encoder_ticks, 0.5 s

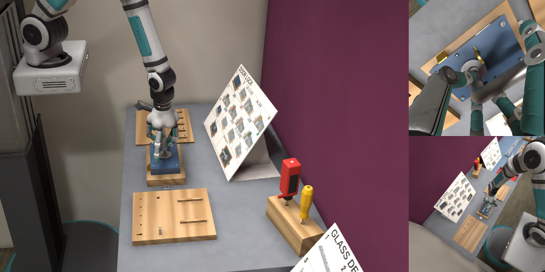R joints 27 36 125 16 22 -42, 425 -157 935, 1 12 -99, 100 -1 1, 14, tips 0 -15 146, 89 -29 145, 9 12 146, -9 13 146, -89 -29 145. Torso joints 826. Base. Camera 360 -1421 1713, 14 85 -51, 99 -15 2
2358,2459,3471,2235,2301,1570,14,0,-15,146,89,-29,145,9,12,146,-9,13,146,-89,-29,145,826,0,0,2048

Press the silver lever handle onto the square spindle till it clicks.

2358,2483,3463,2249,2285,1556,0,0,11,128,90,-29,145,-5,-6,131,3,-8,130,-90,-29,145,826,0,0,2048
